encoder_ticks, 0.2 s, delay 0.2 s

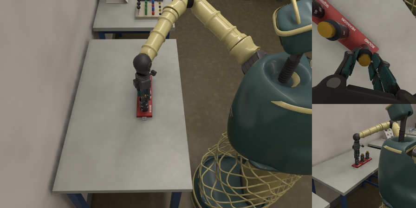R joints 118 42 63 117 -75 -74 -141, 642 -126 128, 0 0 -100, -50 87 0, 38. Torso joints 613. Base. Camera 509 769 1153, 5 -64 -77, -100 -8 1
3390,2528,2767,3385,1197,1201,439,38,613,0,0,2048

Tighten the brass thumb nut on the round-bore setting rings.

3385,2529,2773,3384,1195,1197,349,38,613,0,0,2048
